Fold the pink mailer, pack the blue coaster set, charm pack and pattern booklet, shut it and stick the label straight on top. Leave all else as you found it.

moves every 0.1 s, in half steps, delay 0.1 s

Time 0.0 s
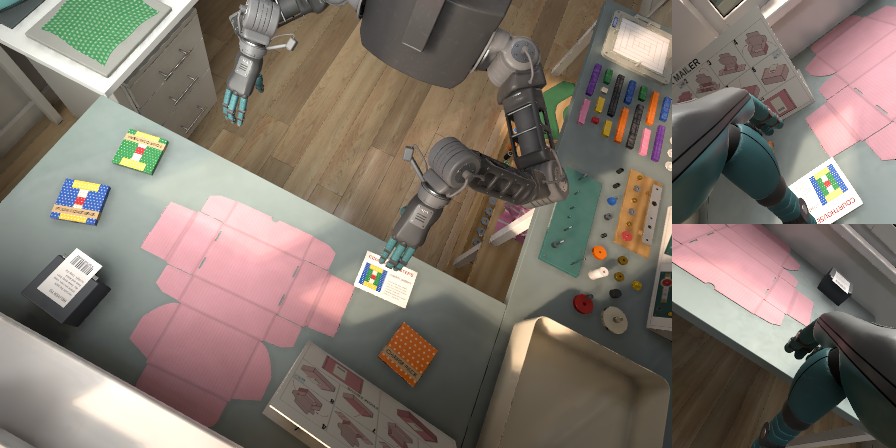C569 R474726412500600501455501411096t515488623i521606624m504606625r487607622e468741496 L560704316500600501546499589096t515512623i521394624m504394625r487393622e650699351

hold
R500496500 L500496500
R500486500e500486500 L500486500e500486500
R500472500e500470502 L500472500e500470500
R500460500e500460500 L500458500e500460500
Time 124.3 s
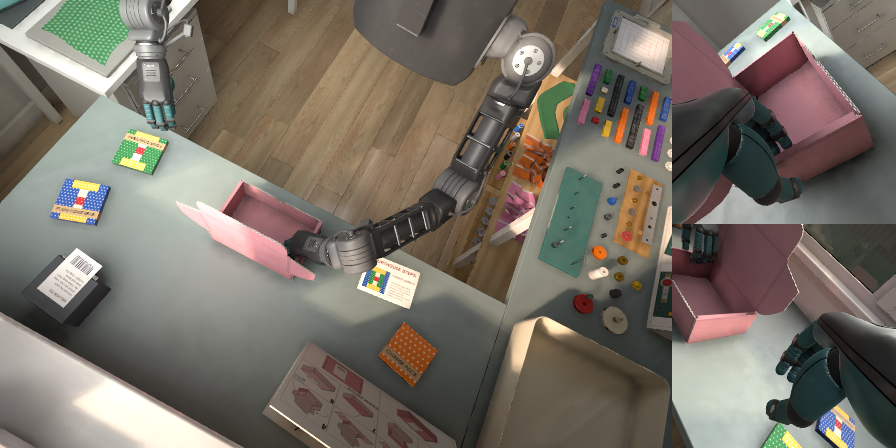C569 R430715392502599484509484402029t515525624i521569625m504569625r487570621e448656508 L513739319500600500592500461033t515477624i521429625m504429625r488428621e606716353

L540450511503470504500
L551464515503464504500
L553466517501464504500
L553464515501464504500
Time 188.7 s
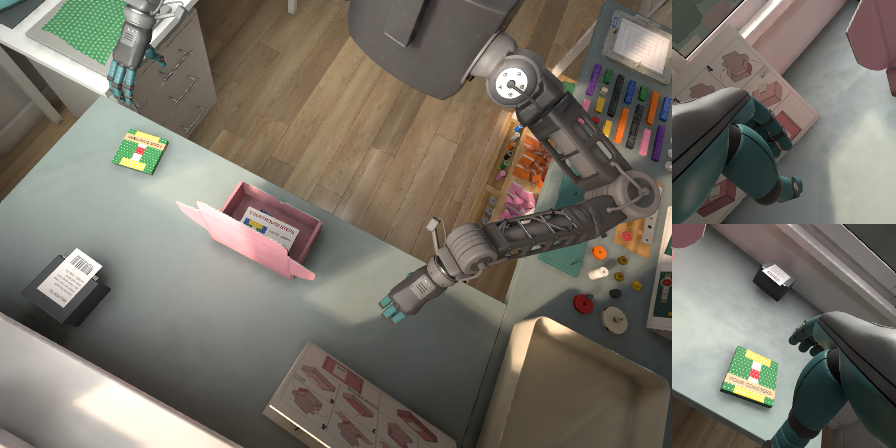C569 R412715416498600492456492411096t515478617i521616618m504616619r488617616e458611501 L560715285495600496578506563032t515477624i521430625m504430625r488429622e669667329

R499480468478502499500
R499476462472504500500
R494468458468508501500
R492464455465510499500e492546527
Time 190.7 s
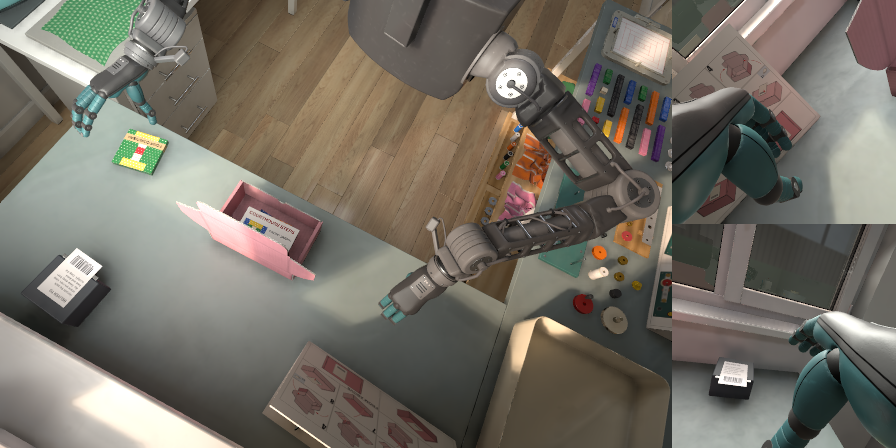C569 R414692368490586450428459444096t515478617i521616618m504616619r488617616e444673497 L560715285495600496578506563032t515477624i521430625m504430625r488429622e669667329

R533508491531478508500e493516465
R535504491529476508500e493514465
R535502493527476506500e493510467
R534500495523476505500e494508471
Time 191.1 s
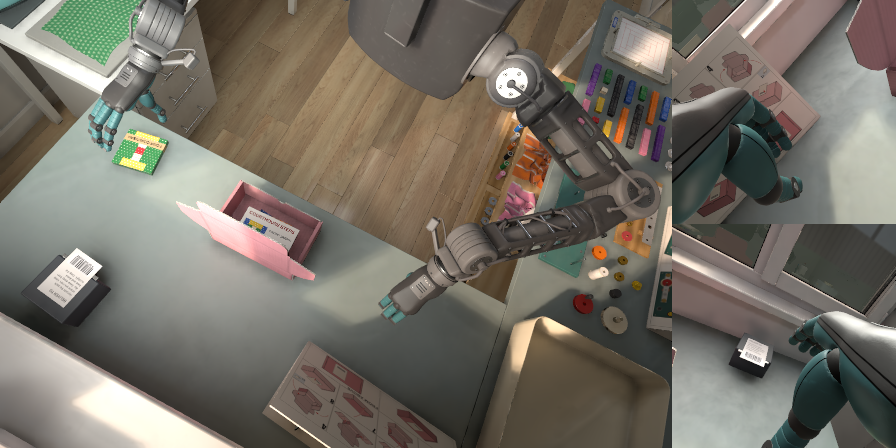C569 R422694366492595469441470425096t515478617i521616618m504616619r488617616e443677490 L560715285495600496578506563032t515477624i521430625m504430625r488429622e669667329

R530500498521478503500e495506477
R526500498517480504500e497506478
R522498499512482502500e498504484
R516498500508488501500
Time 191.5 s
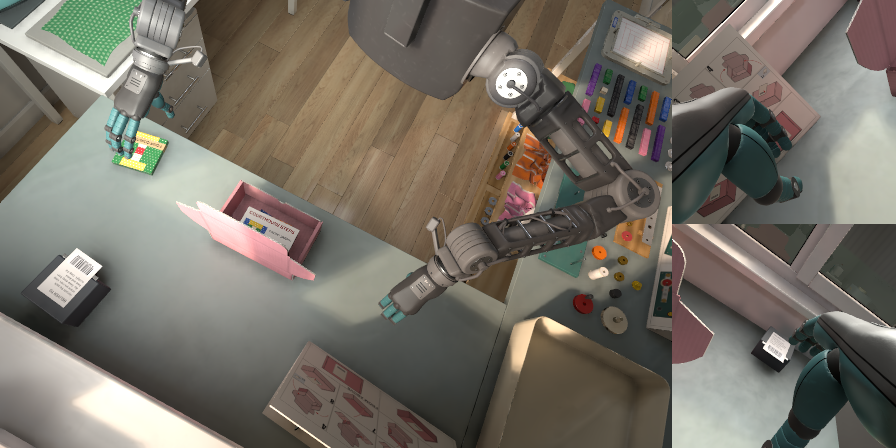C569 R428694366493598482455480413096t515478617i521616618m504616619r488617616e442679484 L560715285495600496578506563032t515477624i521430625m504430625r488429622e669667329

R508498499506492501500
R504500499
hold
hold
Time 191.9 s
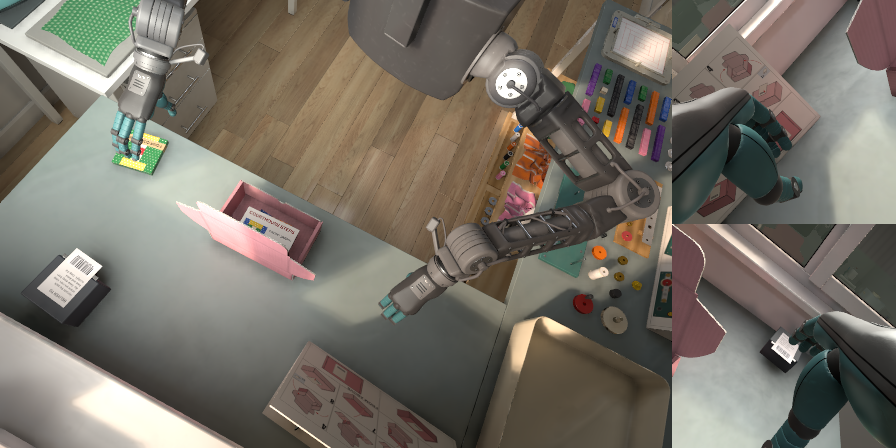C569 R430694366493599485460483410096t515478617i521616618m504616619r488617616e441679482 L560715285495600496578506563032t515477624i521430625m504430625r488429622e669667329

R516480482498500500500t500501501i500496502m500498501r500497502 L480502527498516498500t500502500i500498500m500498500r500498500
R533462463496500501500t500511506i500487507m500489506r500488506 L459506552493530497500
R540454454496498503500m500489506r500488506 L448508560493536497500
R540456456496498503500i500487504m500489504r500488503 L448510560493536497500
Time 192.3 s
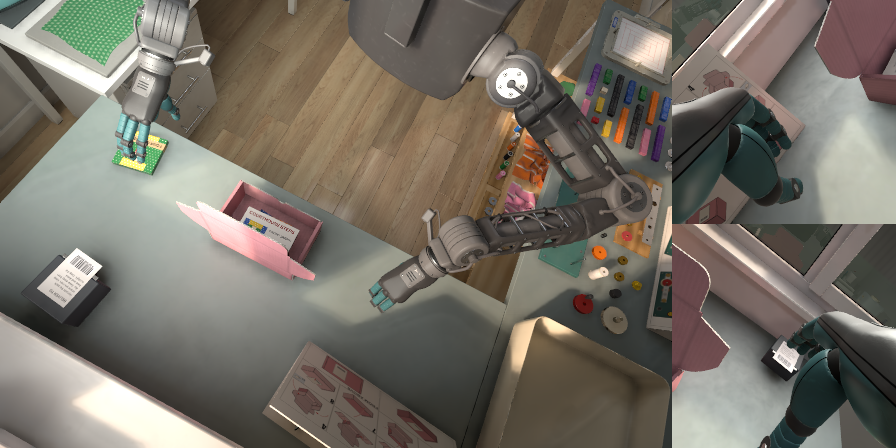C569 R435689361493598483460482410096t515483621i521609623m504610623r488610620e441680477 L555716292496600493586507551035t515478624i521428625m504428625r488428622e667670328

R540458456496498501500t500509503i500488502m500489501r500490501 L448514560493536497500
R542462456496498501500t500507502i500490500m500488500r500488500 L450514560493536497500
R542466454494500503500t500507501m500488500r500488500 L448516558493536497500
R544472451494500503500t500504500i500497498m500488500r500488500 L447516556493536497500
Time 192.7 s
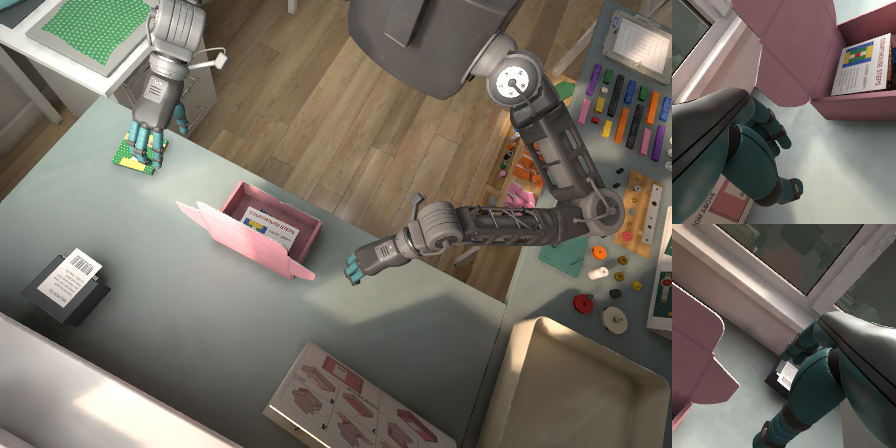C569 R443680351492598480462479410084t515494625i521592627m504595625r488595622e440680463 L543719305496599490597506525036t515479624i521428625m504428625r488427622e660679326

R546476451496498501500t500511500i500493499m500488500r500488500 L447520556493536497500
R548480451496498501500t500511500i500490500m500488500r500488500 L447522554493536497500
R548482451496498503500t500511500i500489500m500488500r500488500 L447526552493536497500
R548484451496498503500t500510500i500489500m500488500r500488500 L447528552493536497500
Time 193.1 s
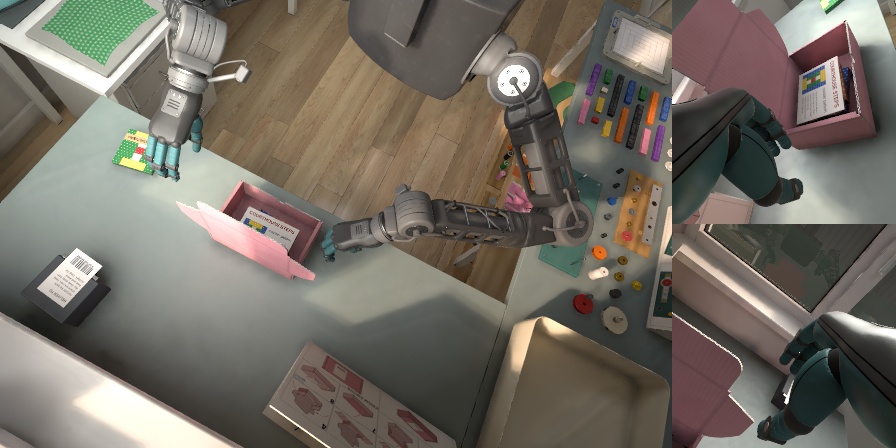C569 R453675340491597477463475410060t515506625i521583626m504579625r488579622e442680450 L532723317495599486600505497036t515479624i521428625m504428625r488427622e649689323

R550492451496498501500t500510500i500488500m500495500r500495500 L448530550493536497500
R552498452494498501500t500510500i500494500m500495500r500496500 L450528545494536499500
R554502454t500511500i500494500r500498500 L461524536493536497500
R554504454496500503500t500501500m500498500 L473516524493534497500
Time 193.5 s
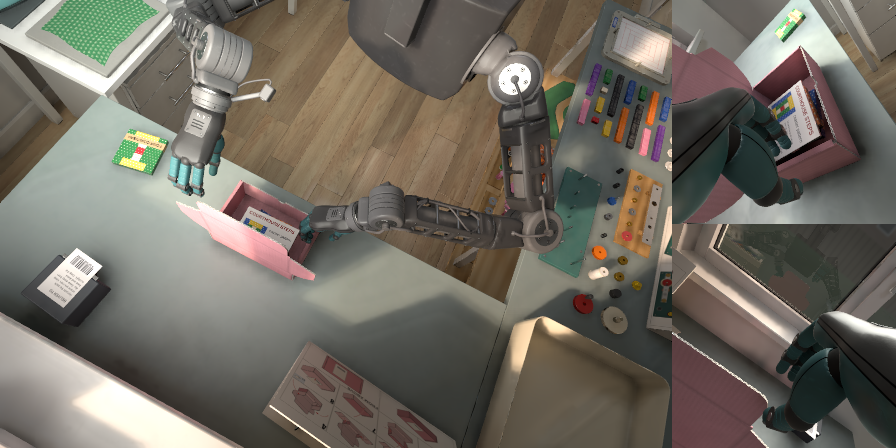C569 R464673329490596474464472411038t515518625i521571626m504570625r488570622e446680438 L520729327493598482595502470036t515479624i521428625m504428625r488427622e636696322

R554508454494498503500t500507498i500493498m500497499e522498456 L488508512498520498500
R553514458t500504499i500498499m500499499e521500463 L498502502500506500500
R542512470496498501500t500511498i500496499m500497499
R527508480494498501500t500500501i500501501m500500501
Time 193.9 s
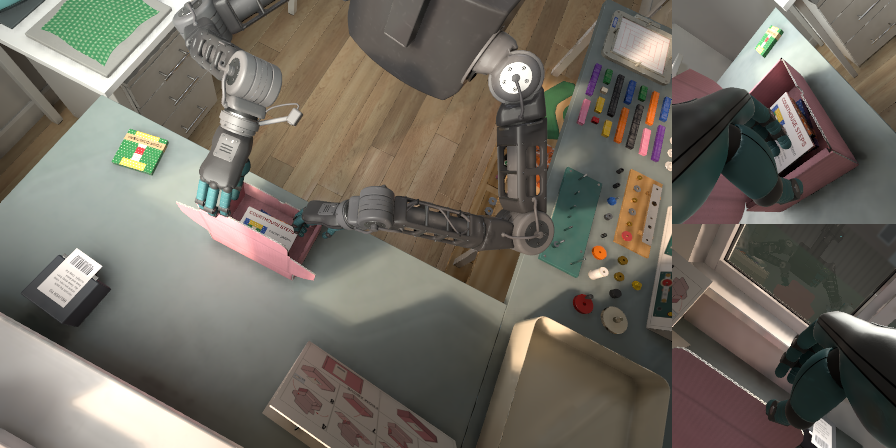C569 R476675320489595471466469411027t515525624i521566624m504567624r488569622e451680428 L518731330491598481591500458036t515479624i521428625m504428625r488427622e631697322

R511506490t500506499i500497500m500498500
R504502497t500497501i500503501m500502501
hold
hold
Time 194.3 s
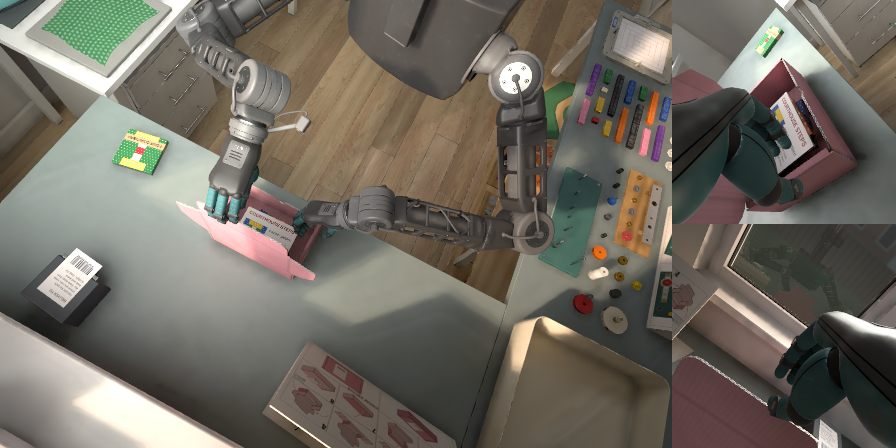C569 R478676318489594469466467412024t515528624i521566625m504567625r488569622e452681426 L518731330491598481591500458036t515479624i521428625m504428625r488427622e632697322

hold
Ri500501500
L500500502
hold
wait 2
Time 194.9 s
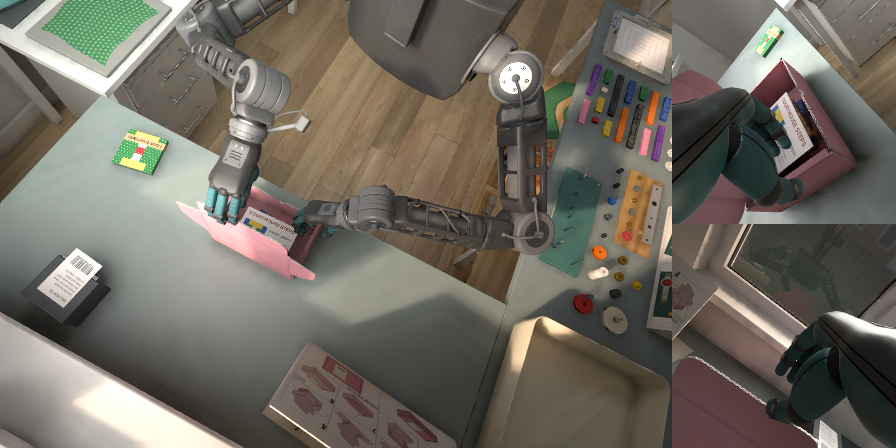C569 R478676318489594469466467412028t515525624i521568626m504568626r488569622e452681426 L518731330491598481591500458036t515479624i521428625m504428625r488427622e632697322

R502532498 L501532506
R501560496t500505500i500494500m500494500r500495500 L501562510t500496500i500504500m500505500r500505500
R504562499 L503566508
R502542500i500494500m500494500r500495500 L500550502t500496500m500505500r500505500
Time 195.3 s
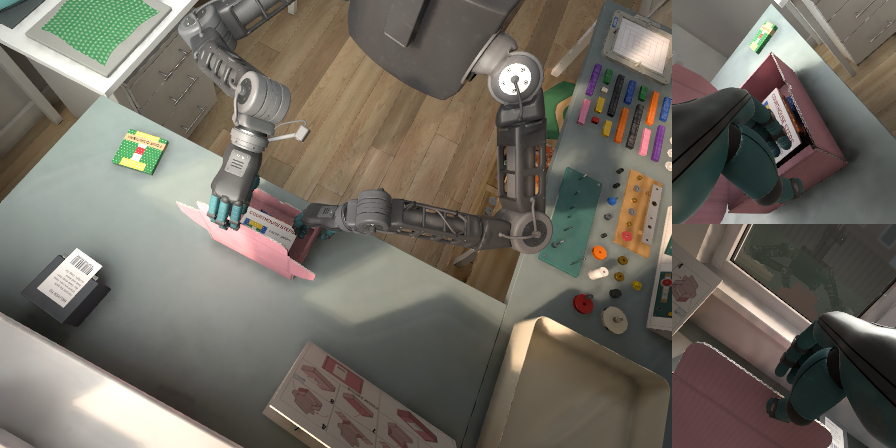C569 R478684318489595469466467412022t515528624i521565626m504565626r488566622e453684427 L518739331491598481591500458032t515477624i521430625m504430625r488430622e632699323

R500522498t500504500i500494500m500494500r500495500 L498528498t500497500i500504500m500505500r500505500
R498510500i500494500m500494500r500495500 L500510498t500497500m500505500r500505500
Rt500504500i500494500m500494500r500495500 L500502500i500504501m500505500r500505500
Rt500504500i500493499m500494499r500495500 Lt500497500i500504500m500505500r500505500
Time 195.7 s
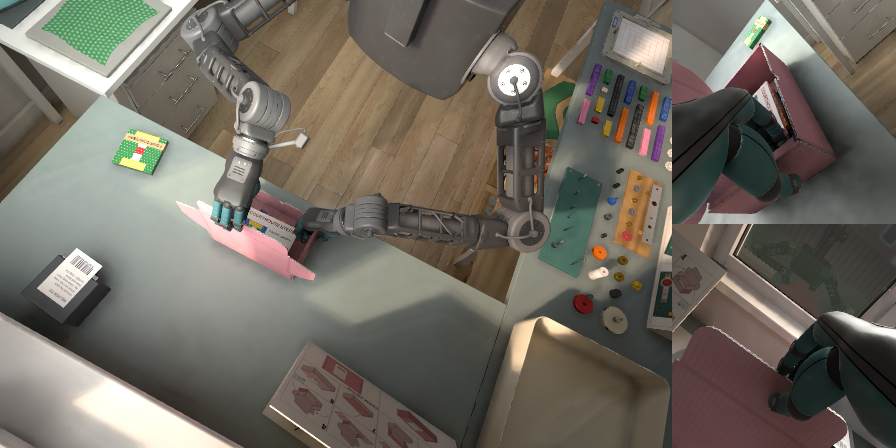C569 R478689318489594469466467412010t515532624i521558626m504558626r488560622e453687429 L518745331491598481591500458022t515473624i521434625m504437625r488436622e633701325

Rt500504500i500493499m500494499r500495500 L500500500t500497500i500505500m500505500r500505500
Rt500504500r500495500 L500502500t500497501i500506500m500505500r500505500
Rt500501500i500499500m500499500r500494500 L500506500t500496500i500505500m500506500r500505500
Rt501511496i499494497m500498499r500493500 L502510500t500495500i500506500m500500499r500500499
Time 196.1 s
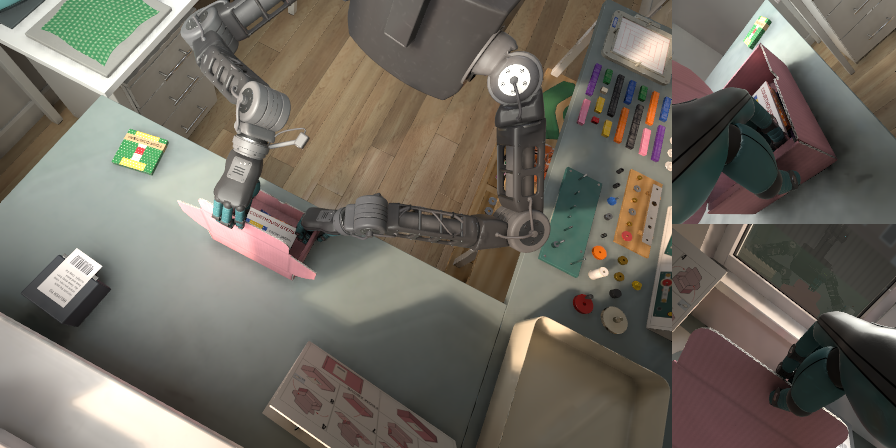C569 R478689318489594469466467412001t516536625i521553626m504552625r488554622e453687429 L518745331491598481591500458013t515470625i521441626m504442626r488442622e633701325

Rt502522490i499488494m501495497 L502512500t500494500i500506500m500499499r500499500
R502502500500502502500t503529486i499483492m501493496 L502512500i500506500
R505504507493502505500m501493496r501494497 L502508500t500495498i500504498m500502499r500501500
R508506513485502506500i500483492m500492496r501493496 Lt502484494i499510495m501506498r500503499
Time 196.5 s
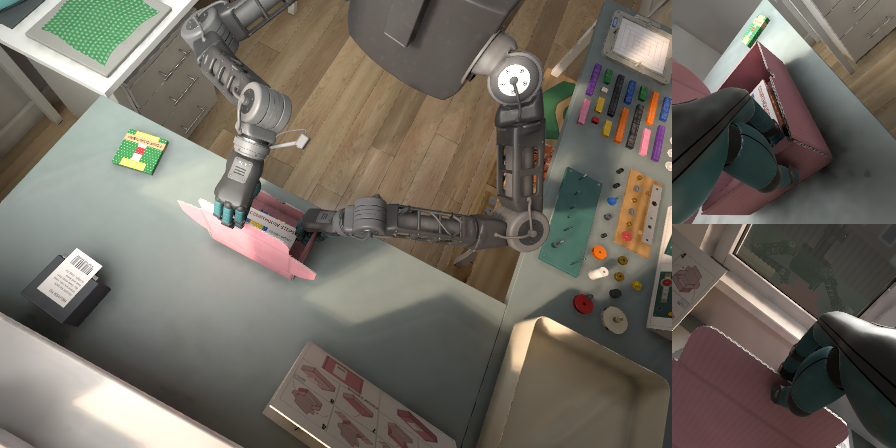C569 R479689318488594469466466412000t515539623i517552625m505551624r487550623e453687429 L518747331491598481591500458007t515466625i521445627m504442625r487441622e633702325

R508510517481502507500t503526488i503483492 Lt503474488i499516492m501509497r500504498
R508514517479502507500 Lt504471487i499518492m501509497r501505498
R506520513473502510500e497528539 Li498518492r501504499
R503528508469502512500 Lm500508496
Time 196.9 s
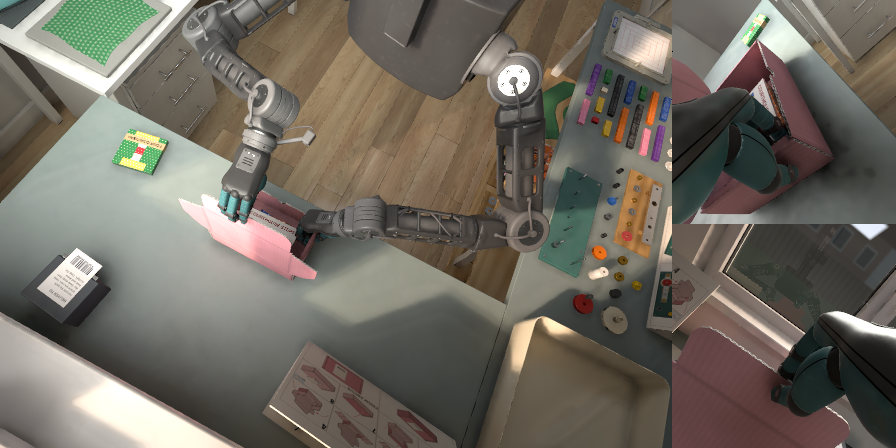C569 R480689321482587454468451419000t516539623i520552625m503551624r487550622e452692435 L518747331491598481591500458004t516464624i527446625m505444625r488443621e633702325

R503534506467502513500
R501542506467502513500t503526487i500483492m501493496r502494497 Lt503471486
R501550504467502513500
R501558504469502512500
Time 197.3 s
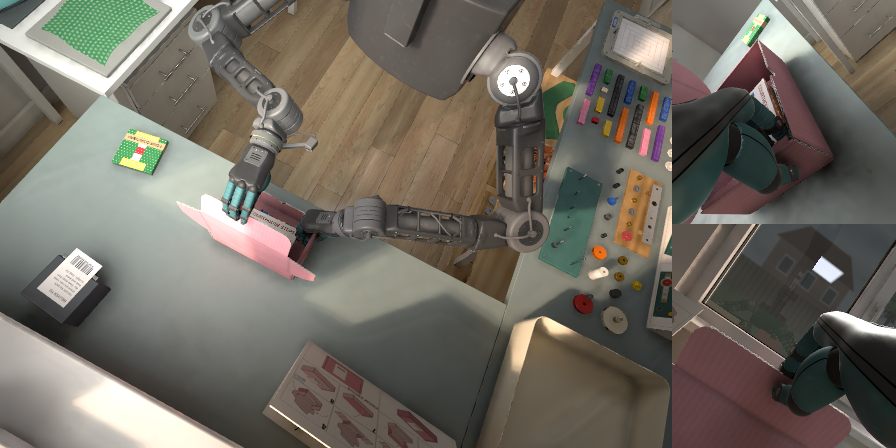C569 R480691321474570434474429435000t516542622i519554625m503553625r487552623e453699444 L518747331491598481591500458004t516464624i527446625m504444625r488443621e633702325

R499558504469502512500e530550540 Li493518491
R498554502467502513500r501494497e533548536
R498550500465502511500e536548529
R496550501467500511500e540546523
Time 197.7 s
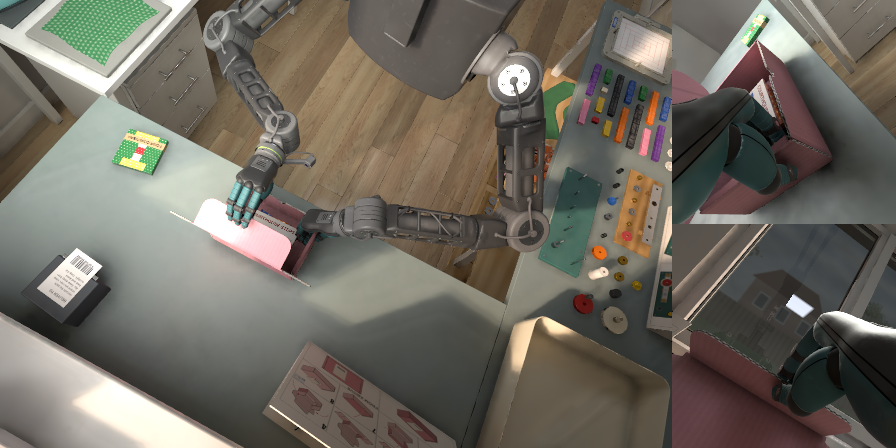C569 R480699321467548419482412455000t516541623i519553625m504553625r487552622e459709452 L518747331491598481591500458004t515464624i522445625m504444625r488443622e633702325

R496548503467500513500e536538515
R498544502469500512500t502521491i501487494m501494497r501496499 Lt506472487r500505498
R498532500481500507500t501508497i501496498m500498499r500499500
Rt500500499i500502500m500501500r500501500
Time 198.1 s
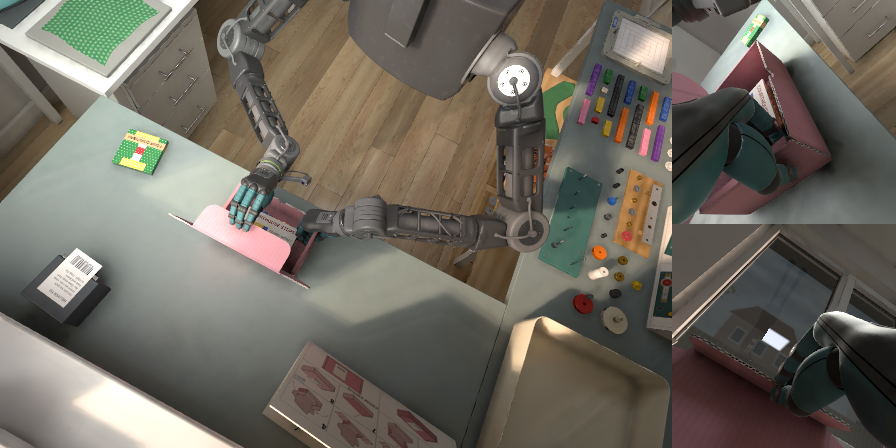C569 R480705321464524410492403477000t516539623i519552625m504553625r487552622e466717455 L518747331491598481591500458004t515464624i522445625m504444625r487443622e633702325

R498510500t500498499i499504500m500503500r500504500
Rt500497499i499505500m500505500r500504500
Rt500483500i499517500m500516500r498522499
Rt499482501i501523499m500522500r500523499
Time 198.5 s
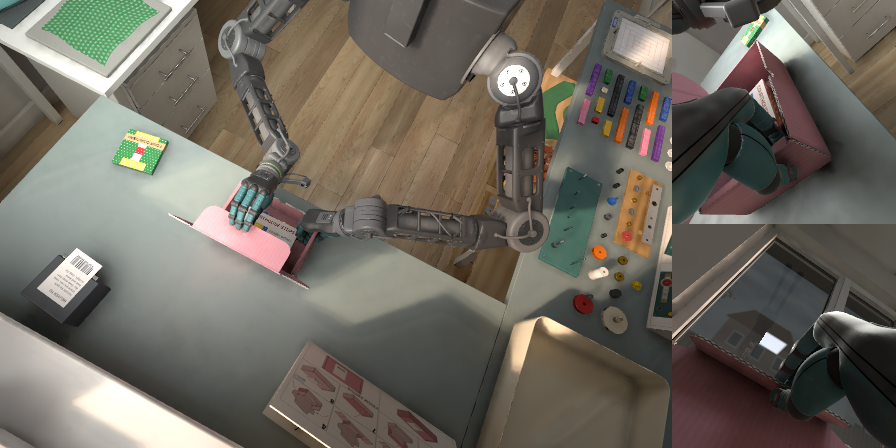C569 R480706321464523410492403478008t516535623i519558625m504558625r487557622e467718455 L518747331491598481591500458004t515464624i522445625m504444625r487443622e633702325

Rt499486501i501522498m501520499r502517498
Ri502514498m501513498r502506499
Rt500498501i502502501m501503500r501500500
Ri502497501m500496501r500498501
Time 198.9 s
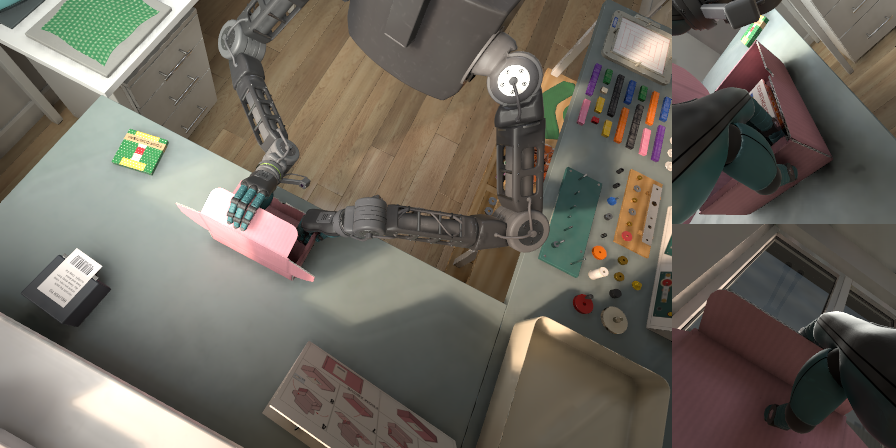C569 R480706321464524410491403478049t515519624i520584623m504582624r488578621e467718455 L518747331491598481591500458004t515464624i522445625m504444625r487443622e633702325

Ri501494502m499494502
R502498502i501494501m499495501
R505490507504500499500i500495501
R510478515510498497500i500496500
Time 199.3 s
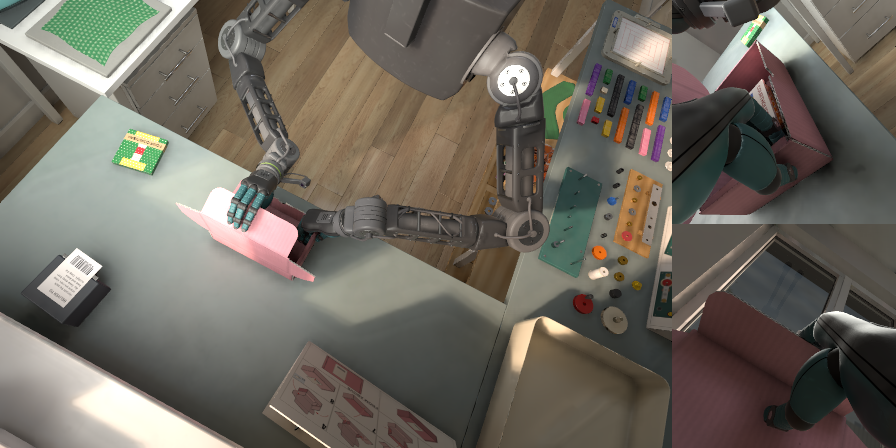C569 R480706321464524410491403477043t515518624i522577625m504576625r488576622e467718455 L518747331491598481591500458004t515464624i522445625m504444625r487443622e633702325

R513472520512498496500i500497500
R513470522510498497500i500499500
R514470526509498495500
R517468532511498494500i499501500
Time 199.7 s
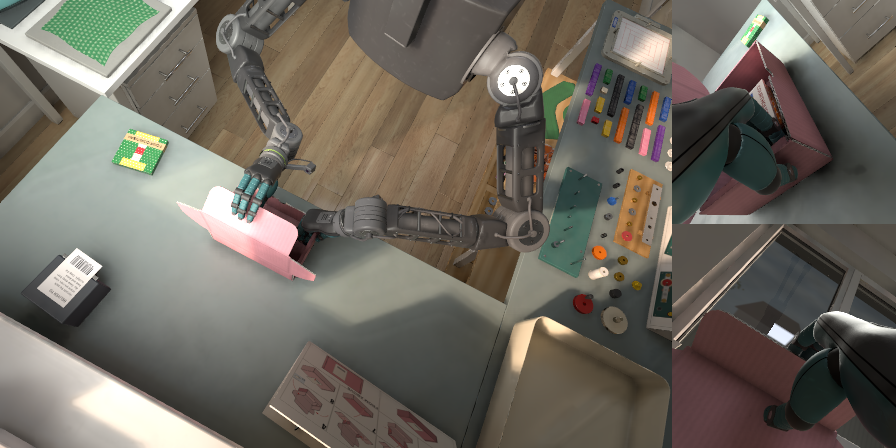C569 R483700326466532412489405470042t515518625i522574626m504575625r488576622e465717458 L518747331491598481591500458004t515464624i522445625m504444625r487443622e633702325

R524466541512498496500
R529466544510498497500e481484523
R518480530506498499500e486486514 Lt507472487m500509496r501505498
R506492511
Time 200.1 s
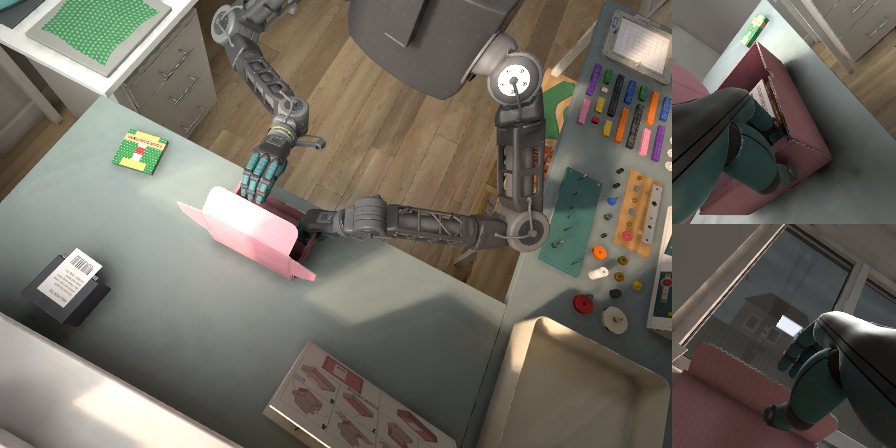C569 R488693335469540414486408462042t515518625i521575626m504575625r488576622e462714463 L518747331491598481591500458004t515464624i522445625m504444625r487443621e633702325

hold
hold
R489498524500500484500t500496500i500504500m500504500r500504500 Lt505478491i498514494m501507497r501503499
R479496549497500468500 Lt502492498i499505498m500502499r500501500
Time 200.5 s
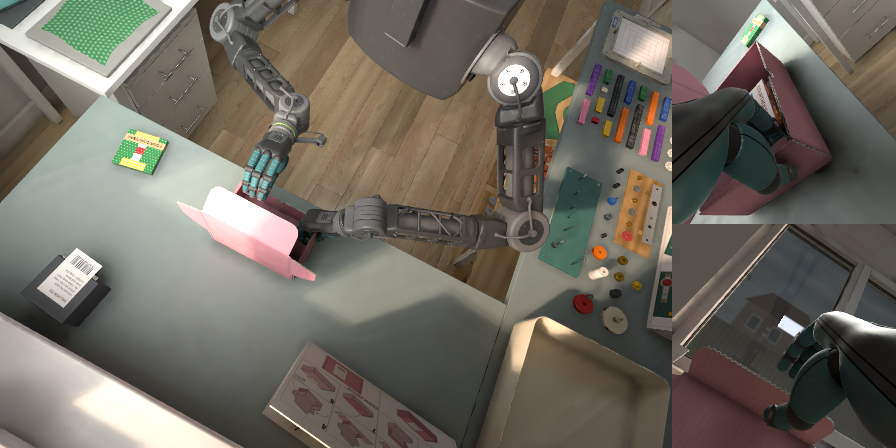C569 R488693335469541414485409462042t515518625i521575626m504575625r488576622e461713464 L518747331491598481591500458004t515464624i522446625m503444625r488443621e633702325

R470498559499500462500 Lt500501500i500499500m500499500r500499500
R461498554499500462500 L500498500t500503500i501497500m500497500r500497500
R452500543499502462500e482472559 L500488500t501504500i501495500m500495500r500496500
R447504536499502462500e481466553 L500472500t501515500i500486500m500487500r500485500
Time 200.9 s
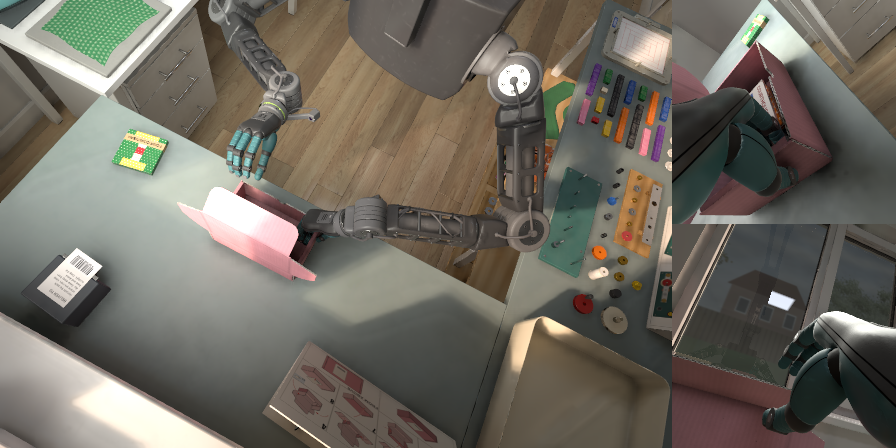C569 R481693347482547413460416463049t515515624i521579626m504579625r488579622e459711476 L519747331491598481591500458010t515467624i521443625m504442625r488441622e633702325

R444508532499500464500e483466553 L502448498t500512500i500484500m500487500
R442514530499500464500e488466554 L506434497500498502500t500503500i499494500m500495500r500496500
R443518528499500462500e489464552 L512446498509490507500t500509500i500489500m500489500r500490500
R443520528497502462500e491462550 L518466499518480512500t500508500
